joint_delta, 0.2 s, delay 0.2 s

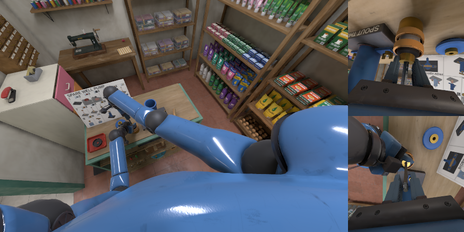R joints -40 58 32 0 -90 100, 577 195 234, 0 0 -100, 87 49 -1, 22. L joints 5 -1 93 23 -53 -33, 579 193 111, 66 -25 -71, 35 94 0, 30. Torso joints 820. Base. Camera 98 -17 901, 51 -13 -85, -24 -97 0

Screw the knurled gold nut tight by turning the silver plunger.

R499496507497498504478 L501499501500497501470 B500500500
